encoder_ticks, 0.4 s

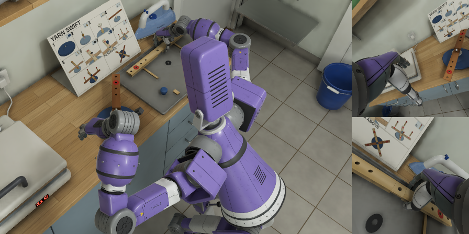R joints 124 72 -98 75 82 -48 16, 597 -498 30, 0 0 -100, 99 -15 0, 41, tips 15 19 124, 24 75 126, 6 75 125, -10 40 66. L joints 153 72 -61 120 100 -111 50, 375 279 336, 0 0 -100, -100 0 0, 96, tips 15 12 123, 21 -106 124, 4 -106 125, -13 -107 122. Torso joints 342. Base. Camera -130 843 1465, 25 -55 -80, -86 -50 8
3454,2871,937,2905,2985,1504,2229,41,15,19,124,24,75,126,6,75,125,-10,40,66,3788,2864,1351,3417,3187,791,2616,96,15,12,123,21,-106,124,4,-106,125,-13,-107,122,342,0,0,2048

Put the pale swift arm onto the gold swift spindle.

3451,2871,937,2906,2983,1507,2231,34,15,23,124,24,72,125,6,70,125,-10,40,67,3788,2865,1351,3417,3187,791,2616,96,15,12,123,21,-106,124,4,-106,125,-13,-107,122,342,0,0,2048
